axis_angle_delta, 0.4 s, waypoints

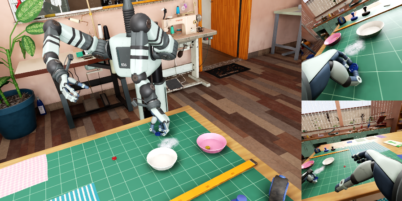R 551 -7 207, -17 82 -54, 97 23 5, 81, tips 13 -10 103, 18 89 104, 3 90 105, -11 90 102. L 496 293 -2, 39 -10 -92, -23 -97 1, 13, tips 14 -20 90, 14 -56 91, 5 -37 62, -9 -34 55. Camera 1252 638 580, -81 -39 -45, -38 92 -11

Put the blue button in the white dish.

right position: 0.0 0.0 0.0; rotation: -0.50 -0.86 0.07 0.1
left position: 0.0 0.0 0.8; rotation: -0.17 0.98 0.09 0.1; gripper: 0.8; thumb: 0.0 -0.3 -0.1; index: 0.0 0.4 -0.1; middle: 0.0 0.0 -0.5; ring: 0.0 0.0 -0.3
